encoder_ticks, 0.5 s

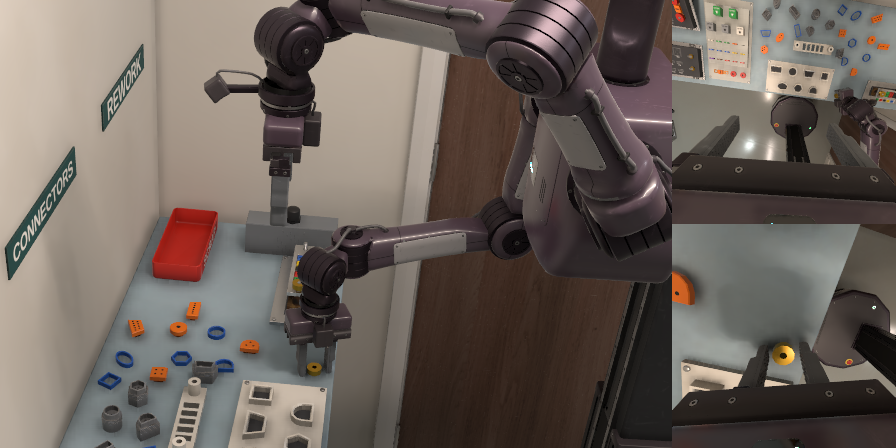R joints 4 2 -11 83 -38 -85 -58, 441 -124 15, 0 0 -100, -96 -29 0, 38. L joints 147 19 -133 88 -75 53 145, 507 156 522, 0 0 -100, 0 -100 0, 110. Torso joints 928. Base. Camera 470 1276 1138, -3 -86 -51, -100 -1 7
2092,2074,1919,2990,1621,1080,1386,38,3724,2261,530,3053,1194,2653,3701,110,928,0,0,2048

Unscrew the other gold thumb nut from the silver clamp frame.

2068,1999,2017,3109,1600,950,1382,38,3724,2261,530,3052,1194,2653,3701,110,928,0,0,2048
